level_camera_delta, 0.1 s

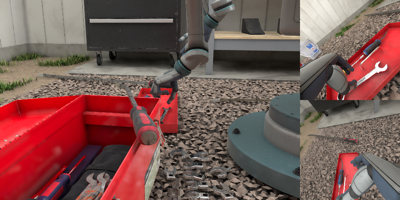R 133 137 1248, -80 54 -27, 13 59 80, 93, tips 15 -10 122, 21 103 119, 4 105 123, -13 105 119, -28 101 98. L 49 316 1075, -6 99 9, 97 8 -24, 24, tips 15 -28 122, 24 -67 123, 6 -67 123, -9 -32 79, -18 -32 70. Camera 391, 0 28 96, 100 1 0

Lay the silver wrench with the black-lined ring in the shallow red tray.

R500500500500500500500 L506467499504499516506t500504500i500496500m500496500r500500499l500500500
